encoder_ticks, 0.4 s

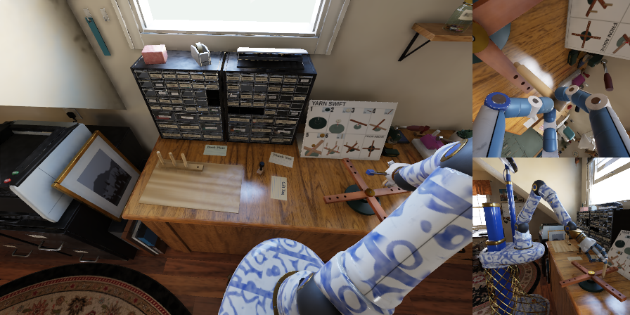R joints 35 34 2 112 0 -15 -2, 578 -342 173, 63 -41 -65, 56 -35 76, 7, tips 0 -5 131, 14 6 146, -14 5 146. Torso joints 515. Base. Camera 14 171 784, 61 16 -78, 26 -97 0
2446,2436,2066,3318,2050,1880,2026,7,0,-5,131,14,6,146,-14,5,146,515,0,0,2048

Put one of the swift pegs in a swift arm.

2502,2516,2073,3217,2079,1857,2017,0,0,-6,131,8,4,144,-7,4,143,516,0,0,2048
